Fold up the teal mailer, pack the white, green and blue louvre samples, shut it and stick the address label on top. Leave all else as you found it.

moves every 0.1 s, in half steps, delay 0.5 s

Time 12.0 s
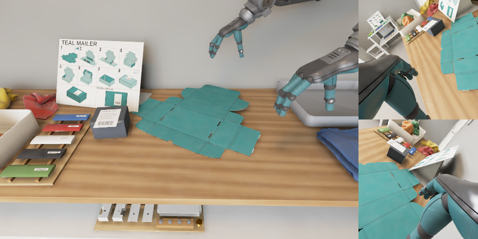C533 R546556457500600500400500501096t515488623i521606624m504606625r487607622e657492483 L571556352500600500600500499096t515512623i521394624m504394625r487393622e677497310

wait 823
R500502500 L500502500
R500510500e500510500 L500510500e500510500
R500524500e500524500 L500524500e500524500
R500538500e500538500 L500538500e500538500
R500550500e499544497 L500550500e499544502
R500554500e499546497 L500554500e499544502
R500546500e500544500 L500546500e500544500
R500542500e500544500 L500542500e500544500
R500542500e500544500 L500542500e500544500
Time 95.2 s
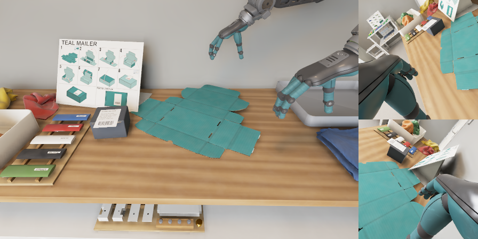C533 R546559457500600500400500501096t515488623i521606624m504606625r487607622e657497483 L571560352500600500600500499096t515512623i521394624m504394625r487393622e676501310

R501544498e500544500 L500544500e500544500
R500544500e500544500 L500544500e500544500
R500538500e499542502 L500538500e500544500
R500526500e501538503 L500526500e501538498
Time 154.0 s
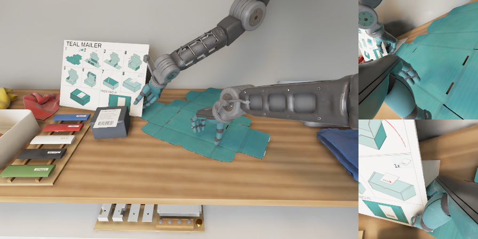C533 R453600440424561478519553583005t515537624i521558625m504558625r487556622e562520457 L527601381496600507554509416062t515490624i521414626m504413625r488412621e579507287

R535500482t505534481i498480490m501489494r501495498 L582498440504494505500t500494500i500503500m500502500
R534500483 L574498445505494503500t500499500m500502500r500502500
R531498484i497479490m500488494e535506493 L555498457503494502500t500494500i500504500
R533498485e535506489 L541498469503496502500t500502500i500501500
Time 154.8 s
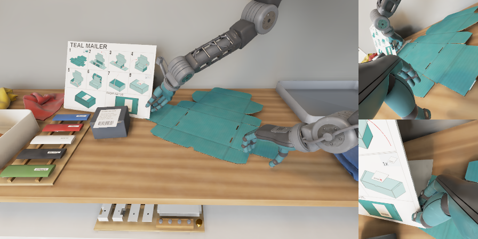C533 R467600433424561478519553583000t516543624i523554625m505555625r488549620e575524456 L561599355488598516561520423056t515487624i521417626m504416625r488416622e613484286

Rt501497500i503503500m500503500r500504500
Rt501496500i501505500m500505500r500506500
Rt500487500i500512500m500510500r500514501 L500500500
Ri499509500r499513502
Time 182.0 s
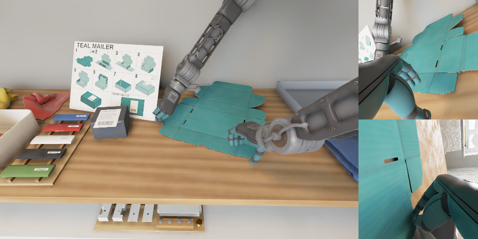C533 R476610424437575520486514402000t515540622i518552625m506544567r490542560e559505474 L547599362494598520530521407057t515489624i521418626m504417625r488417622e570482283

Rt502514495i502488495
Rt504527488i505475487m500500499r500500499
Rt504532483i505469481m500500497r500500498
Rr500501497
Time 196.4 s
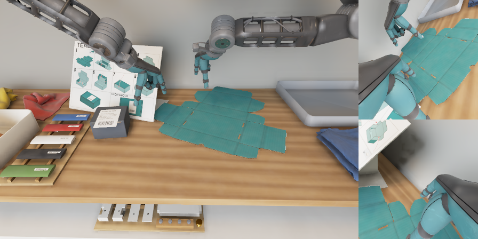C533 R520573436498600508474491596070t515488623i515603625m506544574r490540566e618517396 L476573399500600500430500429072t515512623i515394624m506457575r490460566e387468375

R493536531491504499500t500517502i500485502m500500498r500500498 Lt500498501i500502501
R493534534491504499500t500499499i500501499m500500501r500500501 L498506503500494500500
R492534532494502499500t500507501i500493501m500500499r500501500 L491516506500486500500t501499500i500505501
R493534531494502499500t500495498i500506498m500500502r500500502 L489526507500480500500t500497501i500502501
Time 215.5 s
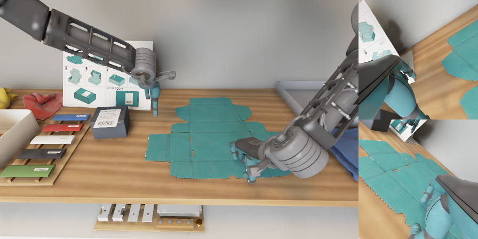C533 R542607352495599515473484595029t516517607i516578608m506544574r490540566e608509366 L477593419502600503503503400068t515510624i515397625m506456575r490460566e408492360

L514498485510536492500t500491502i500508502m500500499r500500499
L513500482508536491500t500500499i500499499m500500501r500500501
L514500485507534493500t500494501i500507501m500500499r500500499
L513498487509534494500t500502499i500498499m500500501r500500501
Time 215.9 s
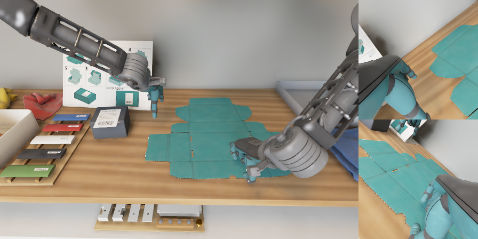C533 R542607352495599515473484595029t516517607i516578608m506544574r490540566e608509366 L480592415509599509477510403063t515506625i515401626m506456574r490460566e403489363

L514498485510536492500t500502499i500495498
L512500484510536492500t500502499
L511500486509536494500i500494498
L514498485509536494500t500499500i500495498m500500499
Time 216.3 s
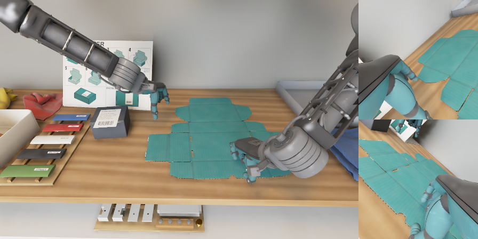C533 R542607352495599515473484595029t516517607i516578608m506544574r490540566e608509366 L483592412516598512453518413054t515501625i515408627m506456574r490460566e400487366

L514498485509536494500i500495498
L514498485509536494500t500497500r500500499
L513500487507536493500t500485501i500508501m500500498r500500497
L514500485507536493500t500498499i500501498m500500501r500500499
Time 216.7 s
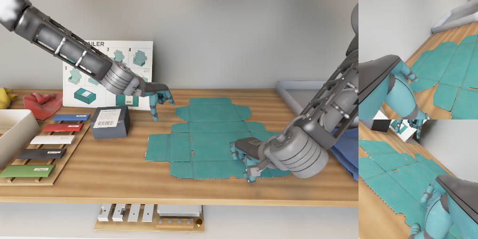C533 R542607352495599515473484595029t516517607i516578608m506544574r490540566e608509366 L486592409524596513434526430055t515502625i515408627m506456575r490460566e397486372

L517500484509536494500t500496500i500498499m500500499
L523502481507536497500t500505499i500489497m500500501r500500502
L536508480505536503500i500497499
L547514477504536509500t500502499i500500499
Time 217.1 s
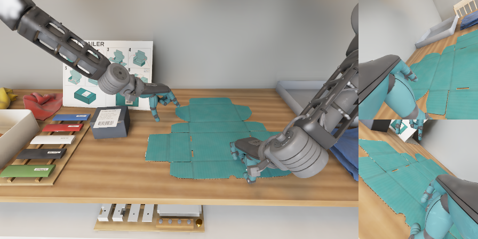C533 R542607352495599515473484595029t516517607i516578608m506544574r490540566e608509366 L489591406532594512419533451049t515497625i515409628m506456574r490460565e394487382

L558520475502528515500i500503500
L562524475499520521500i500503499
L566526473497514524500t500495500i500503500r500500499
L564526476498512527500t500487500i500510501m500500497r500500497
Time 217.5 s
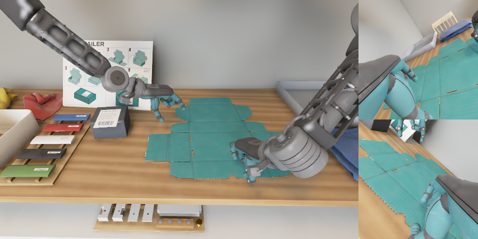C533 R542607352495599515473484595029t516517607i516578608m506544574r490540566e608509366 L494592402536593508410537476051t515496625i515405626m506456574r490460566e395490391

L561526477498508527500t499500500i500501499m500500501r499500500
L558526479498508527500t500503500i500499500m500500501r500500501
L551524482497506524500t500502501i500501500m500500501r500500501
L543520487499506521500t499503499i500498499r500500501
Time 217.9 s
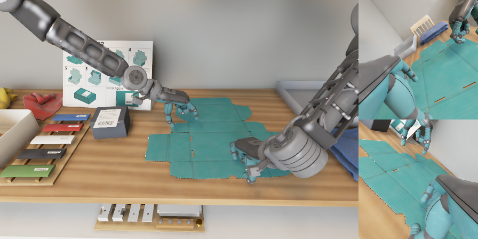C533 R542607352496599515473484595029t516517607i516578608m506544574r490540566e608509366 L507597397524597503403524491048t515496624i515410625m506456574r490460566e403499386

L524510491i500499498
L509502496
Lm500500501
L500500500
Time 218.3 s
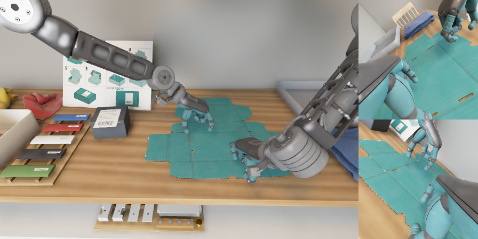C533 R542607352496599515473484595029t516517607i516578608m506544574r490540566e608509366 L518603392505600500400505497044t515494624i515412626m506456574r490460566e418508373

hold
Lt501500500
R500506500 L500508500
R502516501 L500524500
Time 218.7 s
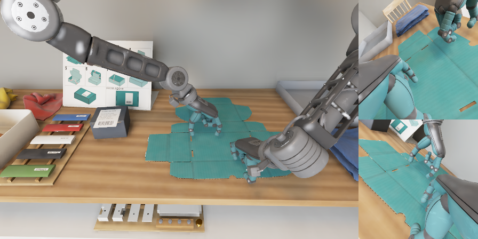C533 R542607352495599515473484595029t516517607i516578608m506544574r490540566e608509366 L521604391500600500400500498047t514496623i515411624m506456574r490460566e423510371

R501522503 L500532500
R500524504 L500530500
R500524504 L500526500
R502526504 L500522500
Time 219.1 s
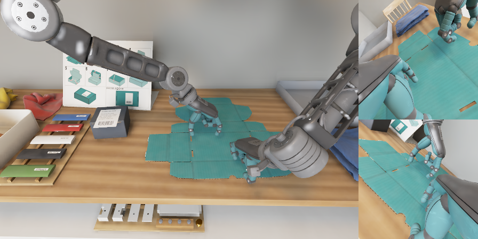C533 R542608352496599515473484595029t516517607i516578608m506544574r490540566e607509366 L521605391500600500400500498047t514496623i515411624m506456575r490460566e423510371

R501520503 L497522501t497499500
Lt497498500
L496522500500500500500t497497500
Rt501499500 Li500498501
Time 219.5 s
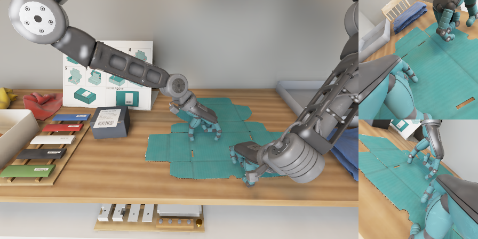C533 R542612353495599515473484595029t516517607i516578608m506544574r490540566e604511367 L521610391500600500400500498048t515497623i515411624m506456575r490460566e425512373

L494522501t497496500
R502504508t502498500 L494524501
R502502520 L494528501501500503500t497495499
R503502530t503498501 L496530502501500506500i501497500
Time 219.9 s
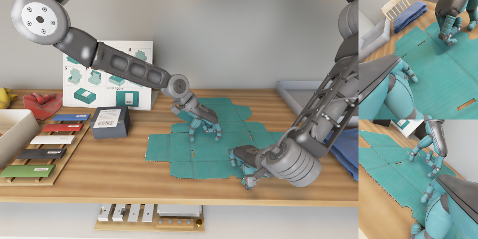C533 R542615353495599515473485595028t515518607i516578608m506544574r490540566e602511367 L522610391500600500400500498048t514498623i515412623m506456575r490460566e426512372

R502504534t502499500
R504498528 Lt498495499i501497501
R503488525 Lt498494499i501496501
R501476524t499503499
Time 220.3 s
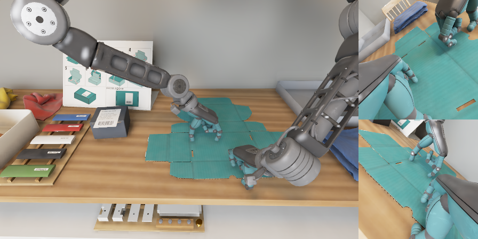C533 R542615354496599514473485595029t515517607i516578608m506544574r490540566e603511368 L522610390500600500400500497048t513498623i514412624m506456575r490460566e426512372

R500466526t497505498 L496530502500502504500i502496502
R502462532t497507497 Lt498494500
R499460539t496508496
R500462542t498504498 Lt499495500i503494501
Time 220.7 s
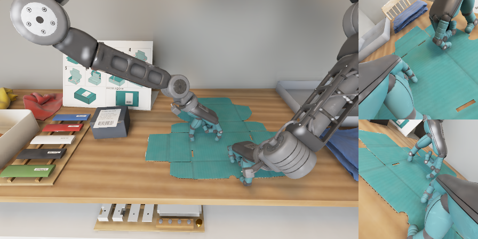C533 R542613357496599513473486595034t519512609i516578608m506544574r490540566e607511369 L522610390500600500400500497047t512496623i514412623m506456575r490460566e426512372

R504460535t500499500e537494520
R505468545
R505478557503502499500 Lt498497500i502494500
R506492558500512500500
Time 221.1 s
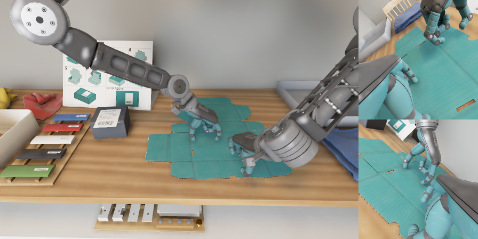C533 R542606362495599515473485595028t516518606i516578608m506544574r490540566e613509370 L522610391501600500400501497045t513495623i515413624m506456575r490460566e426512372

R509506557500526500500 Li502493500
R511518554500536500500 Lt497498500
R512524550501538498500 L494530499
R511528542501534498500
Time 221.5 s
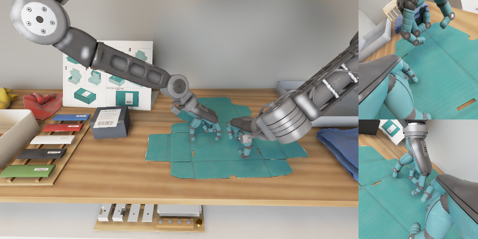C533 R542600371496599515473484595029t516517607i516578608m506544574r490540566e620508375 L522610391501600500400501497045t514494623i515412624m506456575r490460566e426512372

R508530533500526500500 Li502492500
R507532526500520500500 Lt497499500
R506532520500514500500
R505516508500504500500
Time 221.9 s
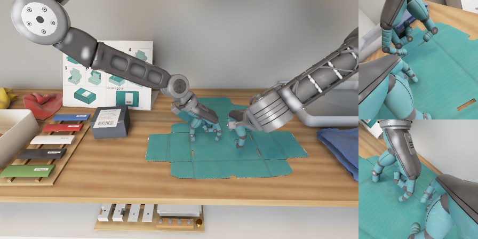C533 R543603383499599515495485599029t516517607i516578608m506544574r490540566e618510375 L522610391500600500400500497045t514494623i515412624m506456575r490460566e426512372

R501488487500492500500 Li501491500
R501468468501484498500 Lt497500500
R500460458501480498500
R498464454500478500500 Lt497501500
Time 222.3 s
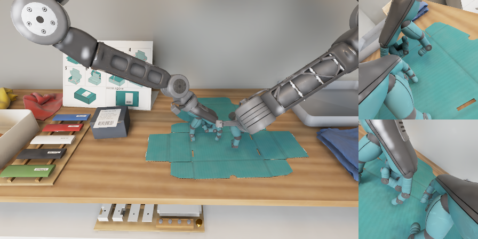C533 R544609389501599515511484598029t516517607i516578608m506544574r490540566e612512374 L522610391500600500400500497045t514494623i515412624m506456575r490460566e426512372

R499476448500480500500
R501490446500482500500
R499500448500484500500 Li502490499
R501508453500484500500e491504499 Lt497501500
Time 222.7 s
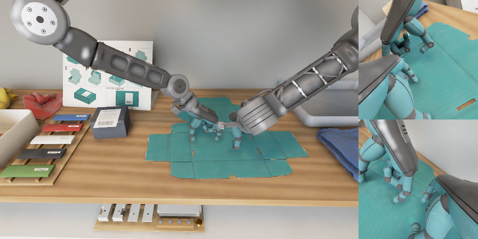C533 R544605384500599516502484599029t516517607i516578608m506544574r490540566e615510373 L522610391500600500400500497045t513494623i515412624m506456575r490460566e426512372

R500512458500486500500 Li502489499
R502512471500490500500 Lt497502500
L494530499
hold
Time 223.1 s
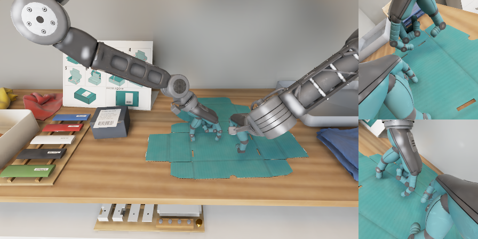C533 R543602373498599516488484598029t516517607i516578608m506544574r490540566e617508371 L522610391500600500400500497045t513495623i515412624m506456575r490460566e426512372

hold
Li501489500
Li501488500
R506500499 Lt497502501
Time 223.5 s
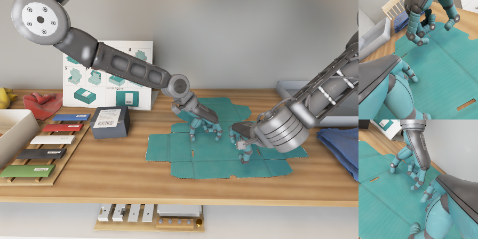C533 R543604366497599516481484597029t516517607i516578608m506544574r490540566e615509371 L522610391500600500400500497045t513495623i515412623m506456575r490460566e426512372

R507500500
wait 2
Li501487500
R501498498500498500500
R501490487500494500500
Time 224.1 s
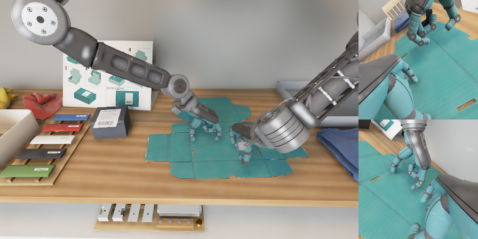C533 R543604366497599516481484597029t516517607i516578608m506544574r490540566e615509371 L522610391500600500400500497045t513494623i515412624m506456575r490460566e426512372

R504484472500490500500 Lt497503500
R505494454500488500500
R503512446500488500500 Lt497504499i502487498
R501532453500492500500 Li502486498
R503544469
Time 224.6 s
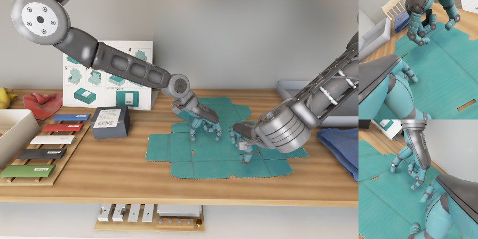C533 R543603366497599516480484597029t516517607i516578608m506544574r490540566e615509371 L522610391500600499400500497045t513494624i515412625m506456575r490460566e426512372

R504544486
R503536495 Lt497504500
R504528500
R503524502
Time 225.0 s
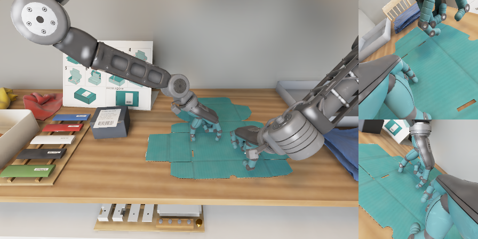C533 R543604356495599515472484595029t516517607i516578608m506544574r490540566e612509368 L522610391500600499400500497045t513494624i515412624m506456575r490460566e426512372

Lt497504500
R502506501
Li501491499
hold
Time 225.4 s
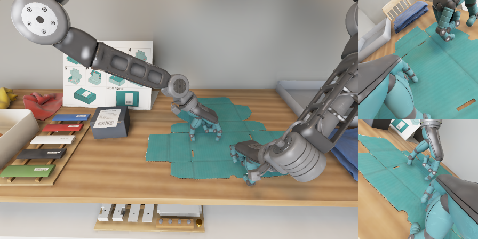C533 R543612353495599516472484595029t516517607i516578608m506544574r490540566e604511367 L522610391500600500400500497046t513495623i515411624m506456575r490460566e426512372

R502502504 Li500492499
R503502514t500498501 L493534500
R502504527 L493536500501502506500i500493499
R503504537 L490538501
R502504539 Li501493500
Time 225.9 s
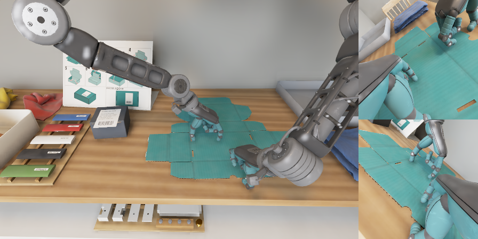C533 R543615353495599515472484595028t516517606i516578608m506544574r490540566e603511368 L522610391500600499400500497048t513496623i515408624m506456575r490460566e426512372

R503494533
R502484532t497504499 Lt499501500
R500474531 Lt499500501i502493501
R498468529t496508496
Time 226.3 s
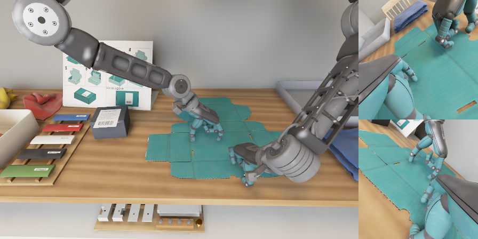C533 R543614356495599514472485595031t517515607i516578608m506544574r490540566e606511369 L523610391500600500400500497049t512497623i515409623m506456575r490460566e427512372

R497464538t495509495 Li503494501
R498462548t495510495 Lt499499500
R498462548t498504498 L486538500
R502460539t501498501 Lt497499500
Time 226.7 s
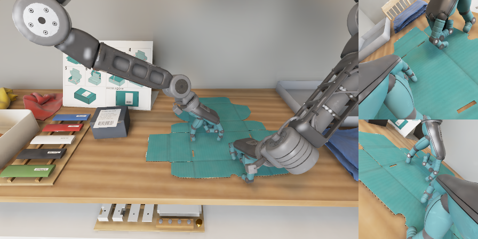C533 R543611358496599514472486595035t519510610i516578608m506544574r490540566e610511370 L523610391500600500400500497049t512498623i514410623m506456575r490460566e427513372

R502472550500504500500 Lt498498500
R503486556500510500500e518502521 Lt497498500i502495500
R504502554500520500500t501499500
R509514553500530500500 Lt498498500i502496500
